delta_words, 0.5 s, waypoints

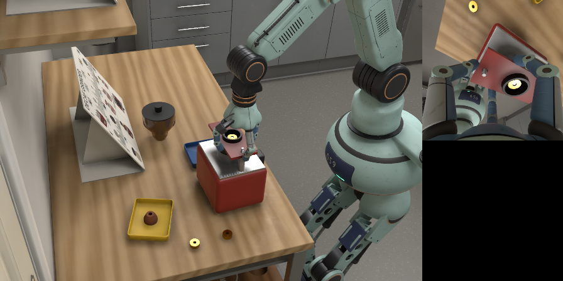R 94 801 1000, 0 100 1, -37 -1 93, 74, tips 0 -36 146, 44 24 146, -43 23 146. Base. Camera 1002, 1 61 79, 100 -2 0

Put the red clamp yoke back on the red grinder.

R left 1 tipaway 0 open 7t500495500i504503500m496502500
